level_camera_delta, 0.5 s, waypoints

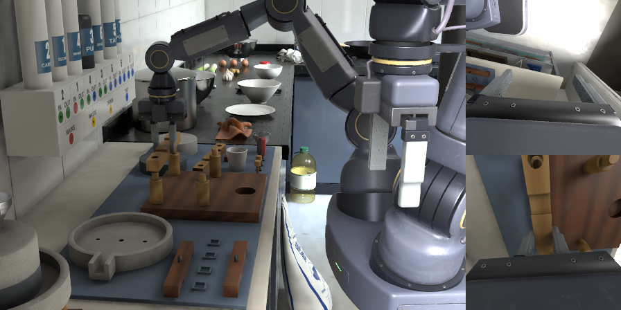R -170 423 1402, 0 100 0, 99 0 -11, 29. L 181 228 640, 0 100 0, 4 0 -100, 110. Base. Camera 565, 0 30 95, 100 0 0

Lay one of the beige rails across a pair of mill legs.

R500521500500501500471 L500500500 B500501500
